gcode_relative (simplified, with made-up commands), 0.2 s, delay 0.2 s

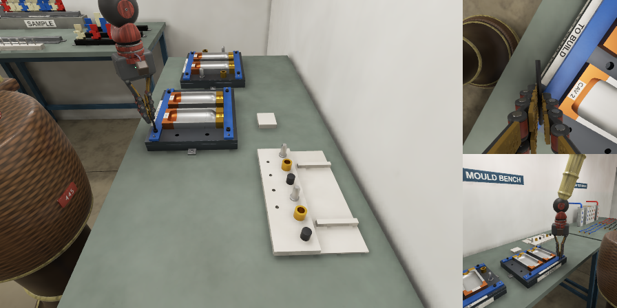R 326 260 88, 1 -2 -100, 76 65 -1, 4. Camera 629 -334 481, -7 74 -67, 100 9 -1

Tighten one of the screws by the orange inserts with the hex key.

G91 G1 X8.6 Y1.6 Z-0.2 A0.3 B-0.2 C-15.2 S0.0
